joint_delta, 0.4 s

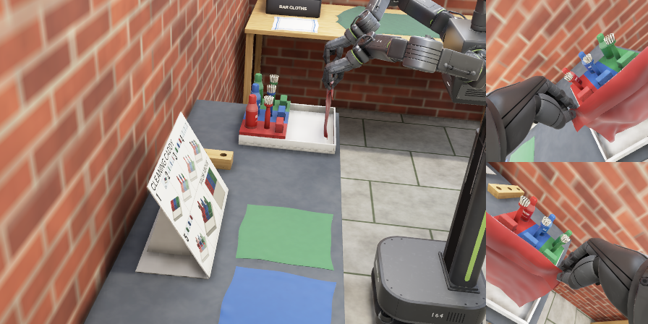R joints 116 40 -113 119 58 -68 89, 535 -110 239, 13 0 -99, 99 -1 13, 0, tips 14 31 104, 20 43 106, 6 41 106, -8 36 47, -18 36 43. L joints 116 40 -114 118 58 -67 88, 537 113 238, 13 0 -99, -99 1 -13, 0, tips 13 -32 103, 20 -42 105, 4 -39 104, -8 -36 47, -18 -35 43. Torso joints 760. Base. Camera 644 2000 996, 8 -86 -50, -99 -12 4

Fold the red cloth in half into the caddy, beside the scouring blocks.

R561517506563474466540500t503529485i496485492m497485491r500499500l500500500 L546525522564468459532500t503477489i495515492m500511493r500501500l500501501 B500500500
